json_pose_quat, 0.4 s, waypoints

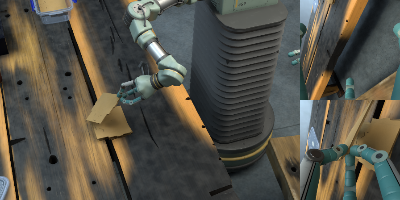R 381 -663 157, -33 -76 -56, 22 52 -83, 1, tips 0 -12 147, 6 4 146, -5 4 146. L 496 18 215, -13 -86 -49, -82 37 -44, 142, tips 0 82 147, 71 -41 147, -71 -41 147. Camera 1746 -970 1482, -69 21 -69, 30 95 -1
{"right": {"position": [0.381, -0.663, 0.157], "rotation": [0.095, -0.175, -0.865, 0.460], "gripper": 0.001, "thumb": [0.000, -0.012, 0.147], "index": [0.006, 0.004, 0.146], "middle": [-0.005, 0.004, 0.146]}, "left": {"position": [0.496, 0.018, 0.215], "rotation": [0.285, 0.374, -0.778, 0.417], "gripper": 0.142, "thumb": [0.000, 0.082, 0.147], "index": [0.071, -0.041, 0.147], "middle": [-0.071, -0.041, 0.147]}}

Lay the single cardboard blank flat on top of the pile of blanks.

{"right": {"position": [0.389, -0.643, 0.103], "rotation": [0.100, -0.173, -0.854, 0.480], "gripper": 0.000, "thumb": [0.000, -0.003, 0.142], "index": [-0.004, -0.002, 0.140], "middle": [0.004, -0.002, 0.140]}, "left": {"rotation": [0.285, 0.373, -0.778, 0.418]}}
